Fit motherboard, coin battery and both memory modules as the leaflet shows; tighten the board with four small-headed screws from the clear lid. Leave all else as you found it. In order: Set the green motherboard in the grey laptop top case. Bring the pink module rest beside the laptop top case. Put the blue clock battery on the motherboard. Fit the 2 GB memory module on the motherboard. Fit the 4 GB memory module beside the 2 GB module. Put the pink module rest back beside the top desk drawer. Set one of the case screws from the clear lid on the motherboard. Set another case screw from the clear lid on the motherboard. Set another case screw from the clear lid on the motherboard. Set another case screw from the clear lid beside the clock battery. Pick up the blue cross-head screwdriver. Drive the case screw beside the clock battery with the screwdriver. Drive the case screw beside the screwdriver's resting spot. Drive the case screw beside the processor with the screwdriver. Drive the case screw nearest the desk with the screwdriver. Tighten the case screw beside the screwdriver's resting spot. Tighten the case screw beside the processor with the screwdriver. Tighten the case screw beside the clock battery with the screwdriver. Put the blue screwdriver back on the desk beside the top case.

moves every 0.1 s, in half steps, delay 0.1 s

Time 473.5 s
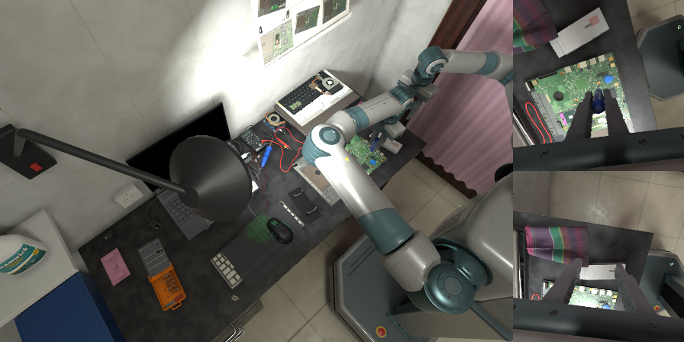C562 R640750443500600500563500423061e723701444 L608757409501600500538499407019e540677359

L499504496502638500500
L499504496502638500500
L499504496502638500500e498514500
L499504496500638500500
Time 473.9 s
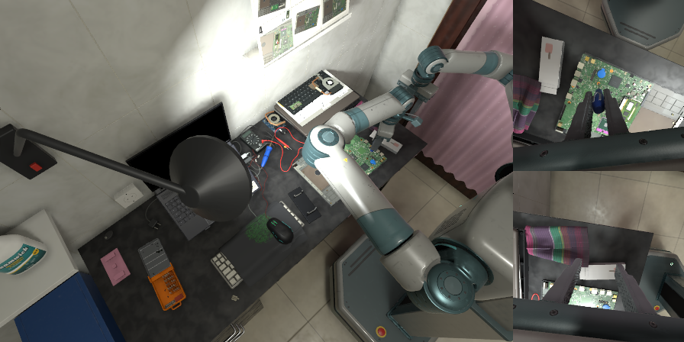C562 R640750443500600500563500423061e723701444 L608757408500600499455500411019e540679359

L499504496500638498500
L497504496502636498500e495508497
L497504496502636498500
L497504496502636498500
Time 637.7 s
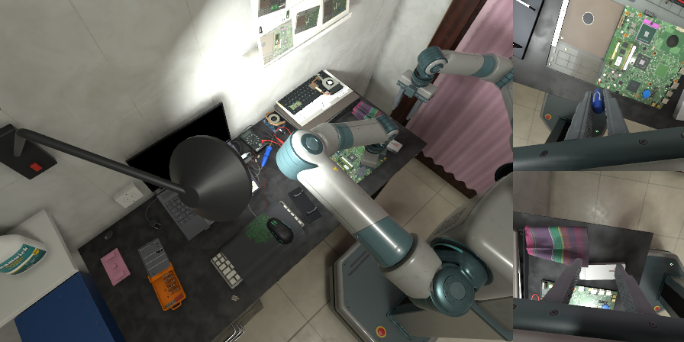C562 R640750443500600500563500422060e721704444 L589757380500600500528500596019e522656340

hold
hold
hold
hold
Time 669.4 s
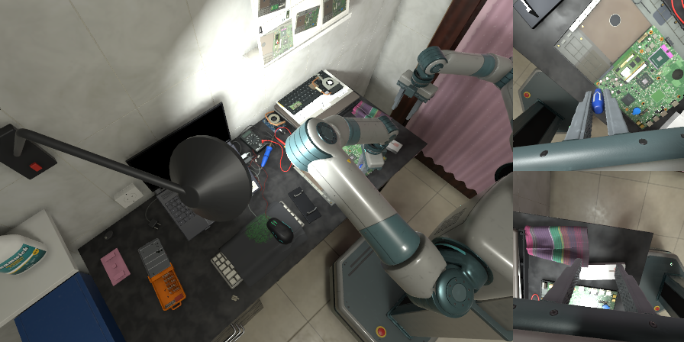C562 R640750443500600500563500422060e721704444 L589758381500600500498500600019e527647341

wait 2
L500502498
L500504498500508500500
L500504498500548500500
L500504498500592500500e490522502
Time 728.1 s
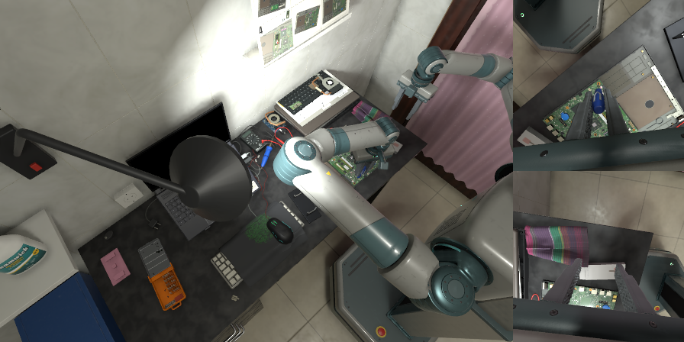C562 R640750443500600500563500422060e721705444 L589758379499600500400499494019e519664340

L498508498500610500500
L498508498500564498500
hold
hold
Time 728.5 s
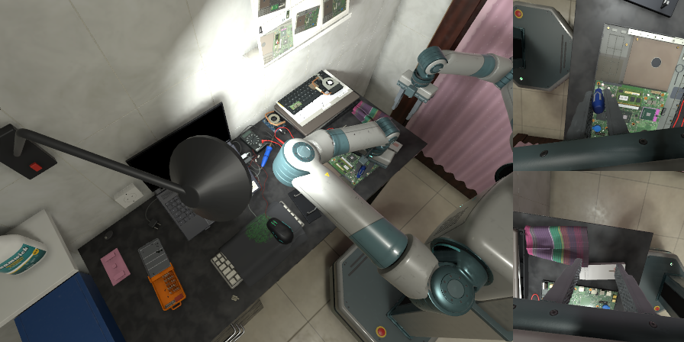C562 R640750443500600500563500422060e721705444 L589758380499600500418499558019e519666340

L500508498502502500500
hold
hold
L500506498500494500500
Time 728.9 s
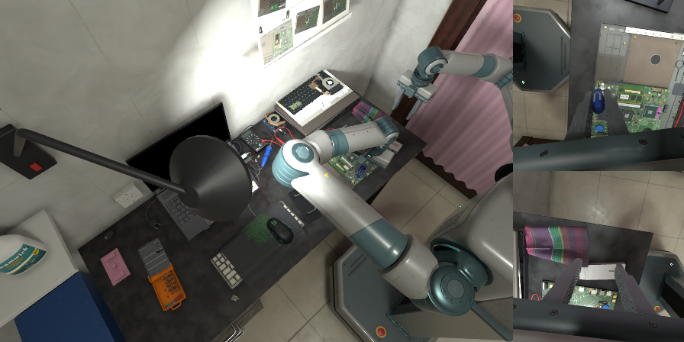C562 R640750443500600500563500422060e721705444 L589758380500600500420500559019e519666340

L500504498500454500500
L502500498500410500500
L501498496502378500500e504490501
L502498498502366500500
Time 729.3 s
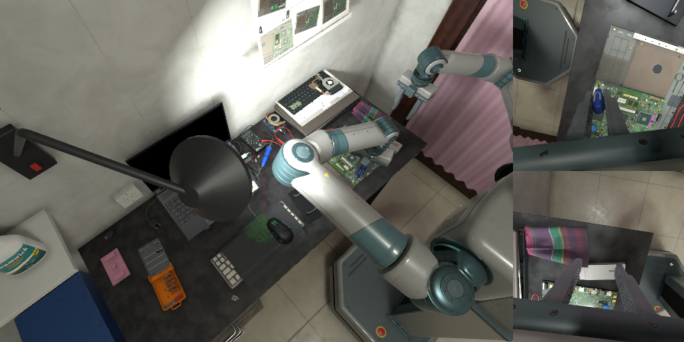C562 R640750443500600500563500422060e721705444 L589758380500600499407500538019e519666340

L502498498502364500500
L502498498500364500500e507490503
L502498498500364502500
L502498500500364502500
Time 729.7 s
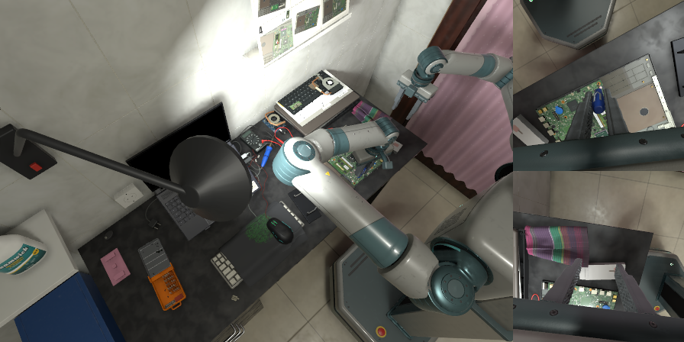C562 R640750443500600500563500422060e721704444 L589758380500600500410500456019e519664340

L502498500500364500500e507488503
L500498500500364500500
L500498498500364500500
L500500498500364500500e506486501
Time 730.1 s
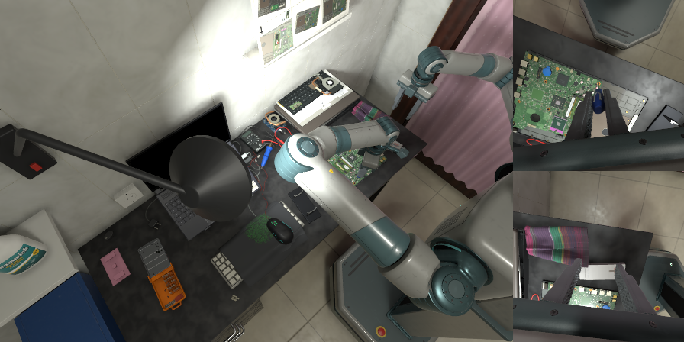C562 R640750443500600500563500422060e721704444 L590758380500600500473500404019e521661340

L500498500500364500500
L500498500500364500500
L498498498500364500500e508482501
L498500498500364500500
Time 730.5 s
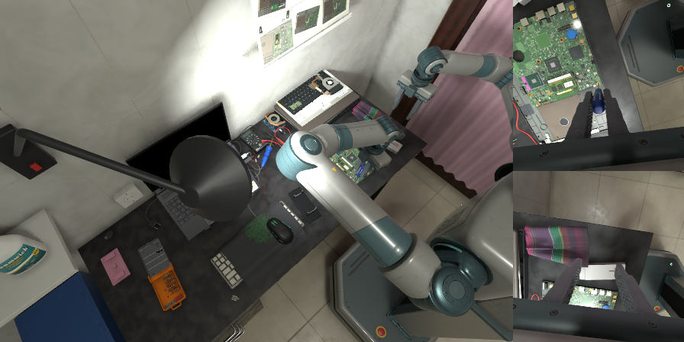C562 R640750443500600500563500422060e721705444 L590758380500600500555500417019e522658341

L498498498500364500500
L498498498500364500500e508484501
L498498498500364500500
L497498496500364500500
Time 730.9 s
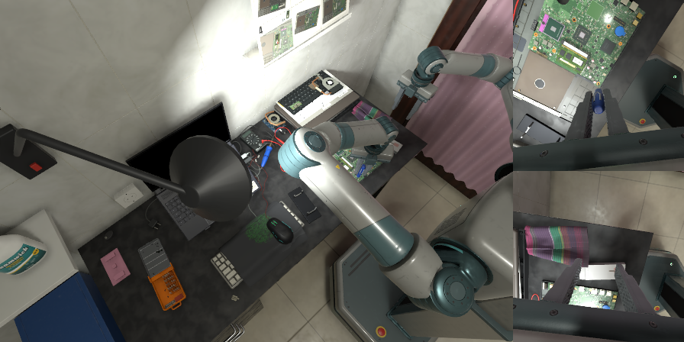C562 R640750443500600500563500422060e721705444 L589758380500600500599500486019e523655340

L497498496500364500500e510478500
L497498496500364500500
L499498496500364500500
L499498496500364502500e517476503
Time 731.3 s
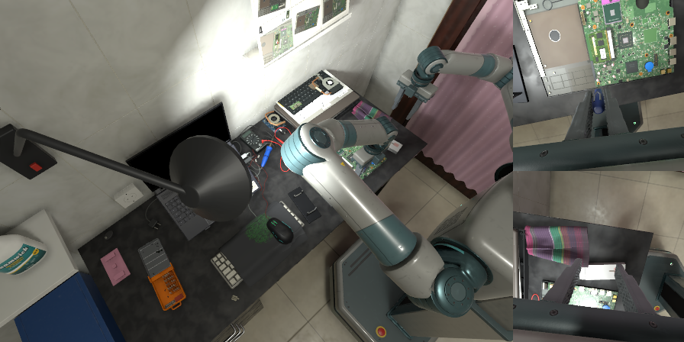C562 R639750443500600500563500422060e721704444 L589758380501600500576500565019e525650340

L499500494502370502500
L499502496502440500500
L500508498502532500500
L500508500500602500500e489528504
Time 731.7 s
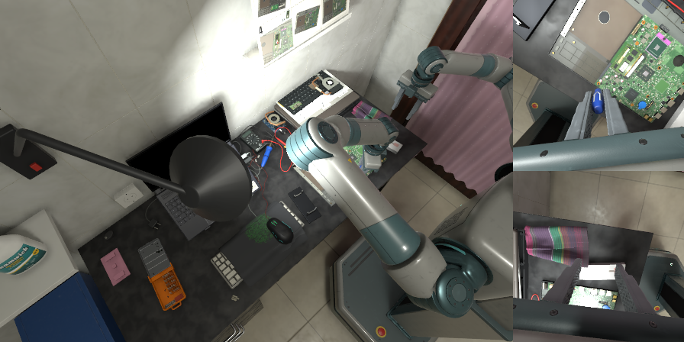C562 R640750443500600500563500422060e721705444 L589758380500600501513499599019e528646341

L500508500500630500500e480544503
L500508500500636498500e469562499
L502508500500638500500
L502508498500638498500
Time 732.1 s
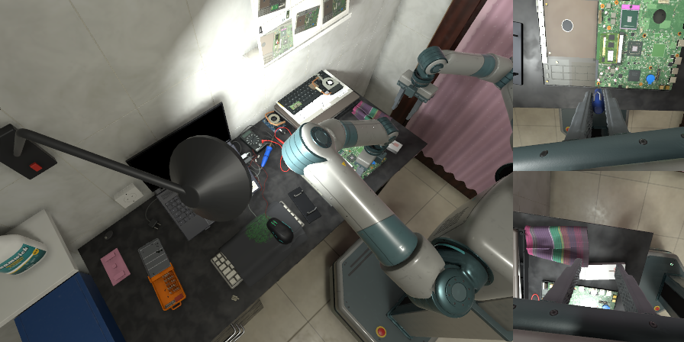C562 R640750443500600500563500422060e721704444 L589758380500600500573500568019e524652341

L502508498500638500500
L502508498500638500500e490528502
L502508498500640500500e494522503
L501508496500640498500e494524503
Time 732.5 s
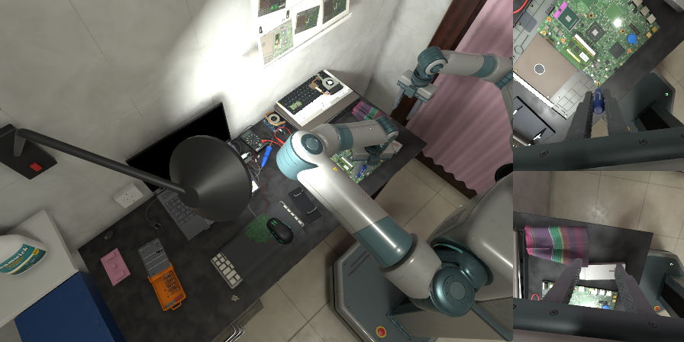C562 R640750443500600500563500422060e721705444 L589758380500600500600500490019e522658340

L501508496500640500500e494522503
L501508496500638500500e494524503
L501508496500638500500e492524501
L499508494500638498500e492522499
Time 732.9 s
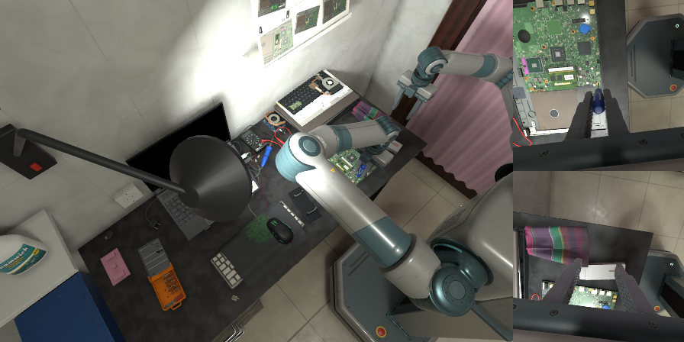C562 R640750443500600500563500422060e721705444 L590758380500600500558500418019e521660341

L499508494500638498500
L499508494500638500500
L499508494502638500500
L497508494500640500500e496516501
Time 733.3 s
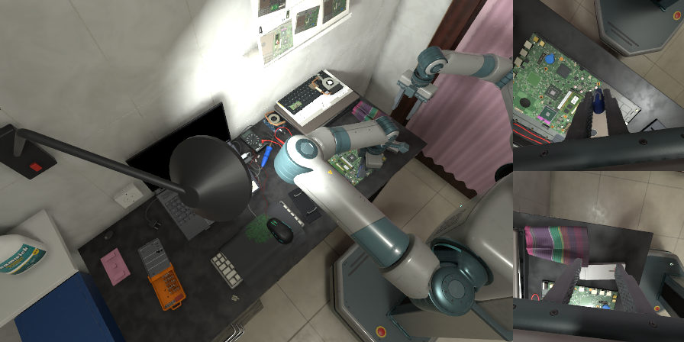C562 R640750443500600500563500422060e721705444 L590758380500600499477499403019e520663341

L497508496500640498500
L497508496500638500500
L497508496500638500500
L497508496500638500500e494516499
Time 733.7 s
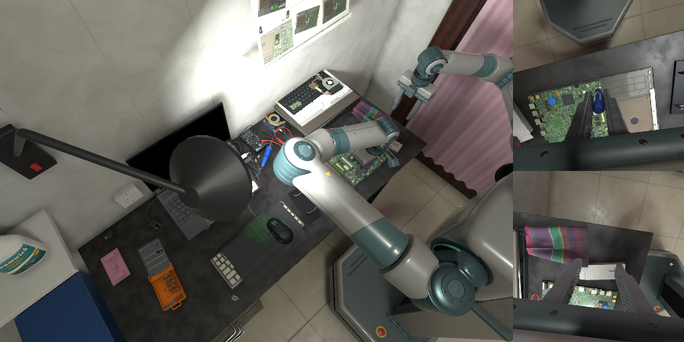C562 R640750443500600500563500422060e721705444 L590758380500600499412499453019e519665340

L496508499500638498500e493514497
L496508499500638498500e496516499
L498508498500608500500e494516499
L500508498502564500500e498512500
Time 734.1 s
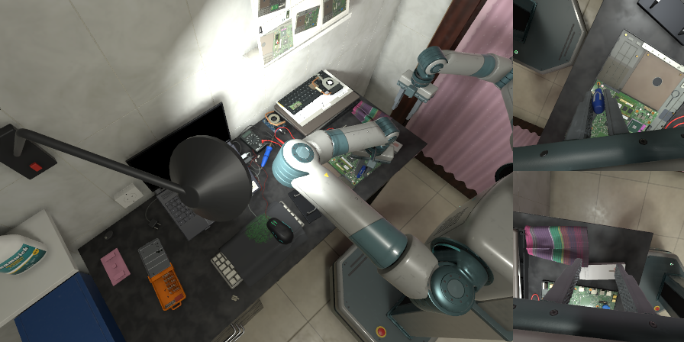C562 R640750443500600500563500422060e721705444 L589758380500600499407500535019e518666340

hold
L500508498
hold
hold
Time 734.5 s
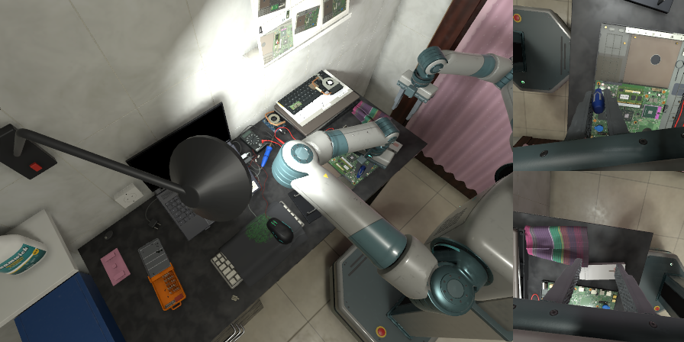C562 R640750443500600500563500422060e721705444 L589758380499600500420499559019e518667340

L500506498
L500500498
L500496498500500500500
L500492500500496500500
L501486504500482500500
L504482510500464500500
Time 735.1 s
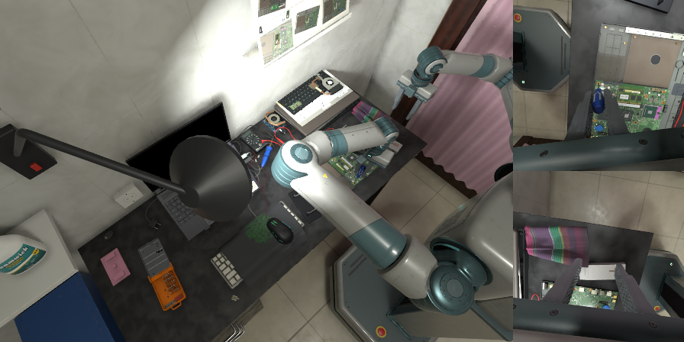C562 R639750443500600500563500422060e721705444 L589758380500600500419500559019e518667340

L507484517500442500500
L508486523500424502500
L509488527500412502500e519488517
L509488529502408500500e523482516
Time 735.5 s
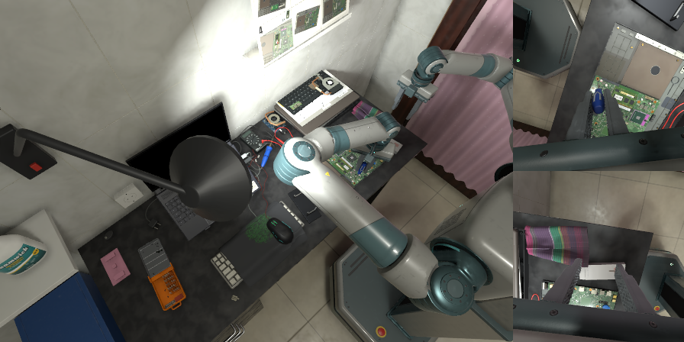C562 R640750443500600500563500422060e721705444 L590755383500600499405500531019e520665341

L509490529502406500500
L509490527502406500500
L509490527502406500500
L509490529500408500500e523486516
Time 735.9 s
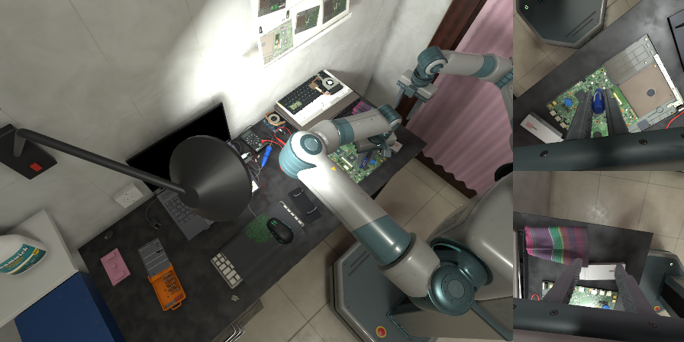C562 R640750443500600500563500422060e721705444 L592754388500600499404500473019e524662344

L511490529500408500500
L511488529500408500500
L511488529502408502500
L509488529502406502500e527482516
